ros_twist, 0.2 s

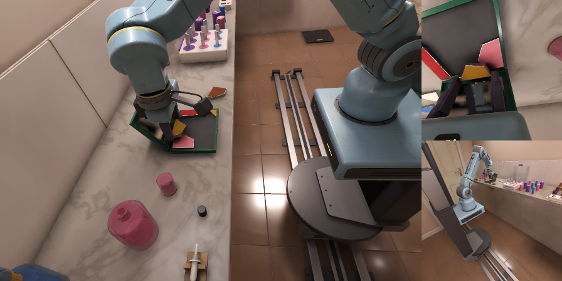R 586 239 928, 0 1 -100, 1 100 1, 57. Base. Camera 432 563 1261, 14 -66 -74, -99 -8 -12

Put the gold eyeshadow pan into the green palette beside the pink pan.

twist: {linear: {x: -0.003, y: -0.011, z: 0.000}, angular: {x: 0.00, y: 0.00, z: 0.00}}
gripper: {position: 0.052}
cmd_vel: {linear: {x: 0.000, y: 0.000}, angular: {z: 0.00}}
